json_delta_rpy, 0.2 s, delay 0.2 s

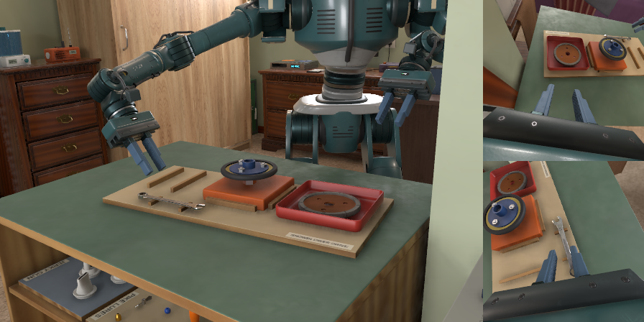R 574 -451 92, 33 53 -78, 85 -52 0, 27. L 445 57 158, 55 -45 -70, -63 -77 -1, 36. Base. Camera 1516 -156 396, -95 -11 -30, -10 99 -4

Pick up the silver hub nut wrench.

{"right": {"position": {"x": 0.0, "y": 0.8, "z": -0.2}, "rotation": {"roll": -0.2, "pitch": 0.2, "yaw": -0.1}}}
